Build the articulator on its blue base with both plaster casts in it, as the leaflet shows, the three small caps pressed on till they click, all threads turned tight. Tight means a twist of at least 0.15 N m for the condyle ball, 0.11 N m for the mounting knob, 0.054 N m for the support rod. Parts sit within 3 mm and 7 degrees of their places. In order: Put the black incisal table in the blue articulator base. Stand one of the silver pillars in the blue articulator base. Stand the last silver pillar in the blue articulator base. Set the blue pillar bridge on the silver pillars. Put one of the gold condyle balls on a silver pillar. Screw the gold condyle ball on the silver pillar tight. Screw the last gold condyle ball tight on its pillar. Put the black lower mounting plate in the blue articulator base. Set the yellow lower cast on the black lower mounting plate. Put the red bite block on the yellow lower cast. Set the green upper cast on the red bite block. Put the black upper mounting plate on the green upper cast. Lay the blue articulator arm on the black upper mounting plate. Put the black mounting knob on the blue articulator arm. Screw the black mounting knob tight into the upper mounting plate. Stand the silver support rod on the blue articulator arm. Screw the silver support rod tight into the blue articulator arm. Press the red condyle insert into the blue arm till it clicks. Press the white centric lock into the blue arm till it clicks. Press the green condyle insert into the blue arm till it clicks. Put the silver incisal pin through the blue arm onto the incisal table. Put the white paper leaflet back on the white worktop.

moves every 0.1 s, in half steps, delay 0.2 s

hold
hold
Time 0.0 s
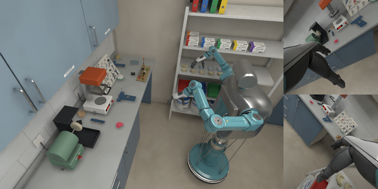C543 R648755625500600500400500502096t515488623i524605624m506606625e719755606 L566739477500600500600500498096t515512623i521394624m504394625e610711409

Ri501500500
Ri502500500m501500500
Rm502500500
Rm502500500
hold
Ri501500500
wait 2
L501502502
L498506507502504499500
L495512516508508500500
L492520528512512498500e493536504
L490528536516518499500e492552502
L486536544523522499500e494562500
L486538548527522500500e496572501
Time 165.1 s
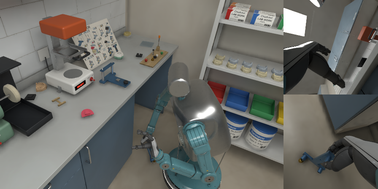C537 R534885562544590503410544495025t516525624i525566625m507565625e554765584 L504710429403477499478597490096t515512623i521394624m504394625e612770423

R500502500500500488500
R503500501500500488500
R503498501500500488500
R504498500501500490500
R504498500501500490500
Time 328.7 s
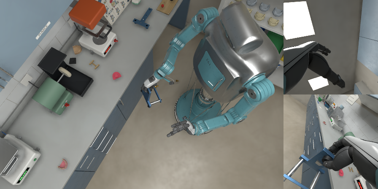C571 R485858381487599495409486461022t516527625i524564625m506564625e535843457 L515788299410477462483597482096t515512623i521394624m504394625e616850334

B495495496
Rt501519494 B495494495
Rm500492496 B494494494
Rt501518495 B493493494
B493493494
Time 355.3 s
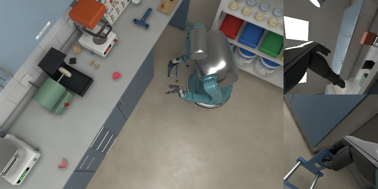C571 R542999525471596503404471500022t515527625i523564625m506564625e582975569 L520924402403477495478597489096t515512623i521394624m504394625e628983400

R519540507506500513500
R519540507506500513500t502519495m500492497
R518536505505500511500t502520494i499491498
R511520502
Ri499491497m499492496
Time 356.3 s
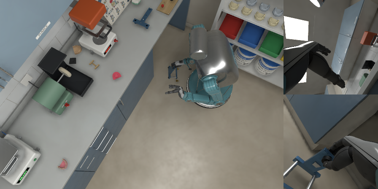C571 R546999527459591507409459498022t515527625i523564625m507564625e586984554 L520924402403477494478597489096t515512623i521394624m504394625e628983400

Rt501520494m500492496
Rt501519494i500491497
hold
Rt501518495i499492497m499492497
Ri499493498
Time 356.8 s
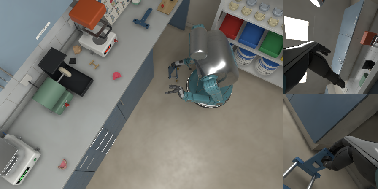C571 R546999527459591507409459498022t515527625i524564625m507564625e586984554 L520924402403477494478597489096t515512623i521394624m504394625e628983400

Rt502519495
Rt502520494
Ri499492497
Rt502519494
Rt502519495
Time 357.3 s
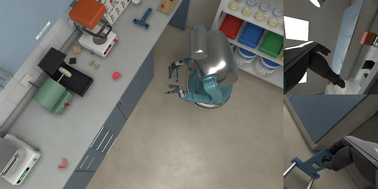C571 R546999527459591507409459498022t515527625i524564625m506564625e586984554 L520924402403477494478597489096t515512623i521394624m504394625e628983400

hold
Rt502520494m499492496
hold
hold
Rt502521494i499491498
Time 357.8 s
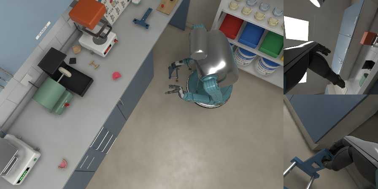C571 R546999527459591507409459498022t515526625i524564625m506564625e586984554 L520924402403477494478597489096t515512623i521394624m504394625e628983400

Rt502522493i499491497m500492496
hold
Rt502520494
Ri499492497
Rt502521494
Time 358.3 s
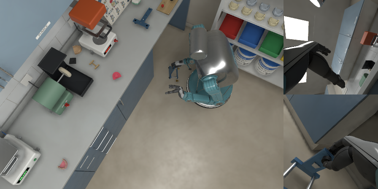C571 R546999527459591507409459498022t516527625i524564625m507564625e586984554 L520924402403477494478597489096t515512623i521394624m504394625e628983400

hold
Rt502522493i498491497m499491496
hold
hold
Rt502523493i499490497
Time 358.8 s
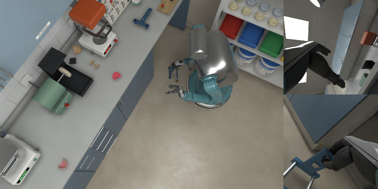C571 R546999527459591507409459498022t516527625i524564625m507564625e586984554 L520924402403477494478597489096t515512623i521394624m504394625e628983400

hold
L498502501
L491512508497500499500
Rt502522493 L480528520492502496500
Ri499491497 L469546533488502493500
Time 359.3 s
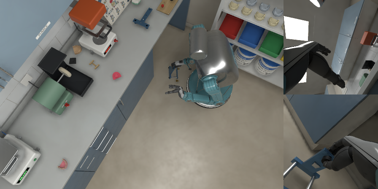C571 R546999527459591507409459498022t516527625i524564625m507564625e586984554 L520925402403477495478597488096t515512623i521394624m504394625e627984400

L460564545483502492500
L457580562476504489500e476506478
L458598578471508488500e471506471
L462614592463510488500e467506472
L472630602456514488500e464506471
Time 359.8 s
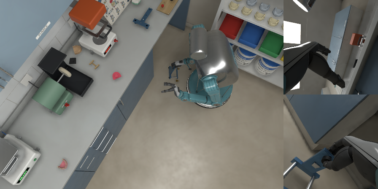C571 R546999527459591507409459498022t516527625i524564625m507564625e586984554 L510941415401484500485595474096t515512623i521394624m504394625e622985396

L486646610450518490500e462504468
L504660612445522493500e458502465
L525670603440526496500e457500464
L546678587438530500500e459498463
L564684568437532503500e459496463
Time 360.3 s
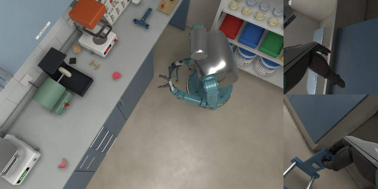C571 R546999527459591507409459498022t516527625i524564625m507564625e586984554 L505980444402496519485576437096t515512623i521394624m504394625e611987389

L577682545437534506500e459494463
L586674515440538506500e461492463
L589662489444538506500e465492465
L587646469448536505500e469490470
L580626454454534506500e472490473
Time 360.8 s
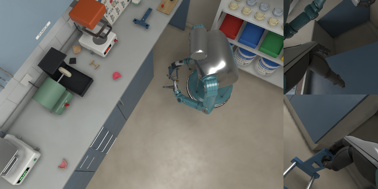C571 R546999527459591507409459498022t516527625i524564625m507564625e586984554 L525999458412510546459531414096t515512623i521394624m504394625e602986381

L570602447460532505500e476490478
L557580448469526504500e481492482
L543558457478520503500
Ri498491497 L528538470484512501500
L515518483492506498500
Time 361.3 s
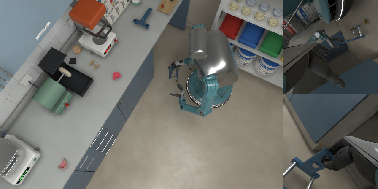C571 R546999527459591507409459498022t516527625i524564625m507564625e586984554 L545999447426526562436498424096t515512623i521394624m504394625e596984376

L506506494497502499500
L500500500
hold
Ri499490497
hold
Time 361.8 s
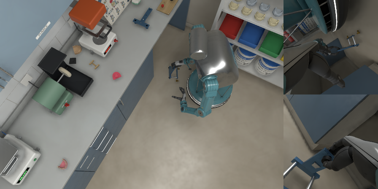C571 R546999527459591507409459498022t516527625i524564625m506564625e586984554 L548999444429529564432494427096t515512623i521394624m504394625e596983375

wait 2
Ri499491497
hold
R499496498
R496496498t502521493
R493496497
R489496498500502500500
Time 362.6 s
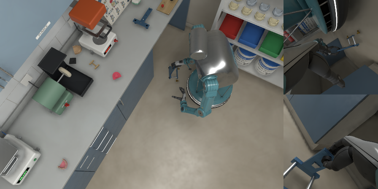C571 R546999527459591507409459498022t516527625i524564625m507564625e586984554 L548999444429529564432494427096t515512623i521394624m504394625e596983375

R485496495t501522493
R483498492500502500500
R483498492499502498500t502522493i498490497
R481500493499502498500
R482500495499502498500
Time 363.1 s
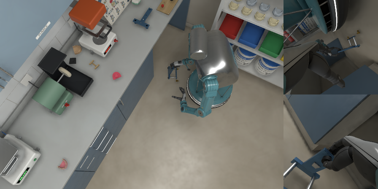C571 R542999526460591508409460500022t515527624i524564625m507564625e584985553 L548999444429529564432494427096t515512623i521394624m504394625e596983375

R484502494499502498500i499490497
R485504495499504498500
R487506494499504498500
R491508494501502497500
R494508494501502497500
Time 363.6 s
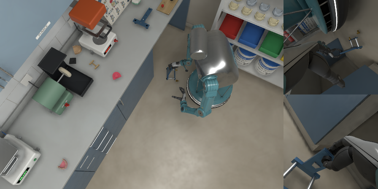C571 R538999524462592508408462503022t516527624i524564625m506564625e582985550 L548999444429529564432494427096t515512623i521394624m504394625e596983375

R496508498499502498500
R498510497499502498500t501521494i499491497
R501510497499502498500
R502510499501502497500
R503508498501502497500t502521494m499492497
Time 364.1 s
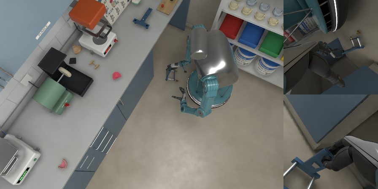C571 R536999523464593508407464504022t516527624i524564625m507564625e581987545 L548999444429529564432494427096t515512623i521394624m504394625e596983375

R503506498
R504504499500502500500
R503502501t502520494i499492497
hold
hold
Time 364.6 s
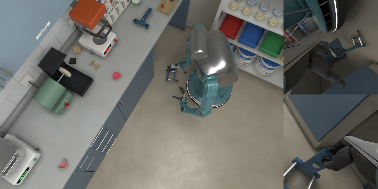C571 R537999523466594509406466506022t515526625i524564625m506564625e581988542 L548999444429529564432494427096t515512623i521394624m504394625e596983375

Rt502521494
Ri499491497
Rt502522493
hold
hold
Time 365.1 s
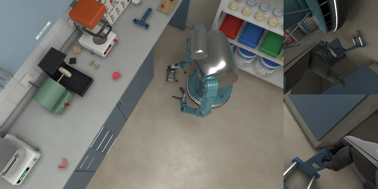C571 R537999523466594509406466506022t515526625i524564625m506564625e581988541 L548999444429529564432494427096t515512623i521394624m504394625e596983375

hold
hold
hold
hold
hold
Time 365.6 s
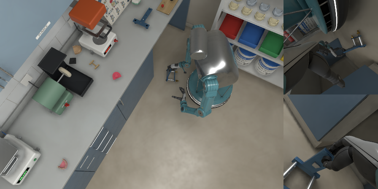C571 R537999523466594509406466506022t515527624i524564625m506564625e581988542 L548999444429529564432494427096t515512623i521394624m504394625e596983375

hold
hold
R502498499
R502500499
R499500498
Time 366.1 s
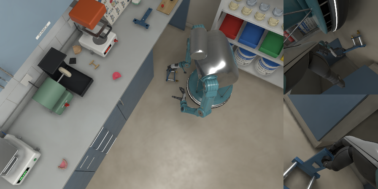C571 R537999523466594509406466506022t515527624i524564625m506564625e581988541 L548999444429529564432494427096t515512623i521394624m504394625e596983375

R499500498
R500502500
R502502499
R502502499
hold
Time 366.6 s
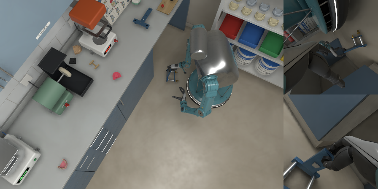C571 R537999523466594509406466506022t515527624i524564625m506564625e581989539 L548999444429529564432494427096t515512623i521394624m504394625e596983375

hold
hold
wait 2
R502496499500498500500
hold
R501496497500496500500
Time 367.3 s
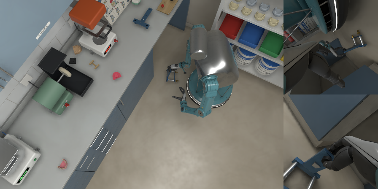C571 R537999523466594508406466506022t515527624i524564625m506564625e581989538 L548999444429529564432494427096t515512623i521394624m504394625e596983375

R502496496
R501496497498498501500
R501496497498498501500
R502496499500498500500
R502496499
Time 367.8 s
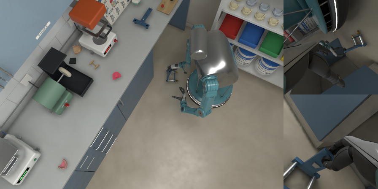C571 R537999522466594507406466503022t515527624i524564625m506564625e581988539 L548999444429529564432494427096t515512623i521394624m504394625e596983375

hold
hold
hold
hold
Rm499491496
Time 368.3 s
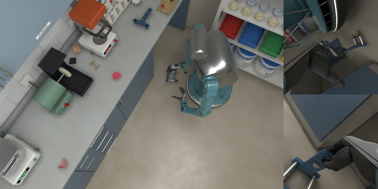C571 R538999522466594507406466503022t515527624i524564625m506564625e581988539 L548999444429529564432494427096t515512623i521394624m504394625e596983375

hold
hold
R502496499500498500500
hold
R501498502501498502500
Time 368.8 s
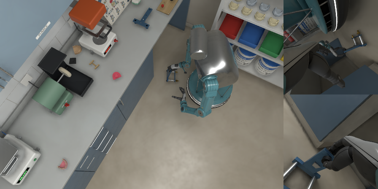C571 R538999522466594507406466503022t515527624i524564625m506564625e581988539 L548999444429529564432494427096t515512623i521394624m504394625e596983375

R501498502501498502500
R502496499500498500500m500491496
R502496499500498500500
R502496499500496500500
R502496499
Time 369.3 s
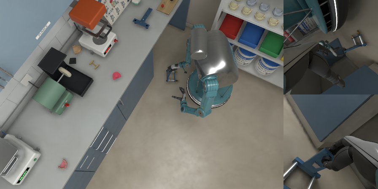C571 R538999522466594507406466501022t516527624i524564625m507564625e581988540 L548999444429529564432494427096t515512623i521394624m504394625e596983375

R502496499
R502498499500498500500
R502498499500496500500
hold
R502496499
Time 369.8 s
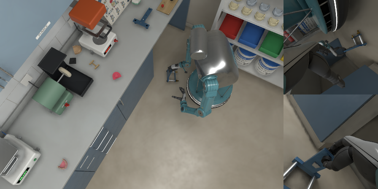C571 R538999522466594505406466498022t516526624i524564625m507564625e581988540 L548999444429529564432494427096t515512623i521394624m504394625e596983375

hold
hold
hold
hold
hold
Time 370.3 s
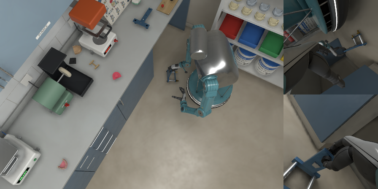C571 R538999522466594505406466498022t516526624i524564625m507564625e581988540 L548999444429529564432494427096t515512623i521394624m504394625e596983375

hold
hold
R502498499
R503498498
R503498498501498502500
hold
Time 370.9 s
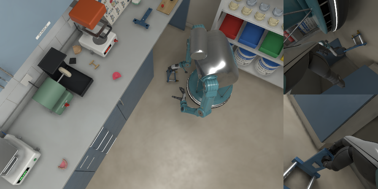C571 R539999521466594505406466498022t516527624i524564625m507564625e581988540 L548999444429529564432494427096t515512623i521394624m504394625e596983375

R503498498500498500500
hold
R504498499
R504498499
R504498499500498500500
